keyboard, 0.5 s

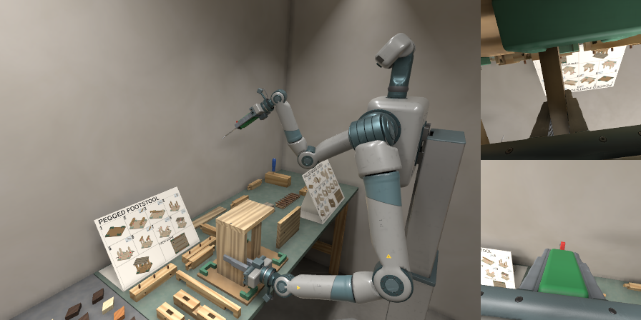R 0 272 1449, -73 60 32, 51 16 85, 42. L -41 709 937, -80 -1 59, -59 0 -80, 18. Base. Camera 823, 0 31 95, 100 -1 0

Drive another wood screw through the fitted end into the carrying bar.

R> a28 r27 s110 k3 q14 x10 L> x18
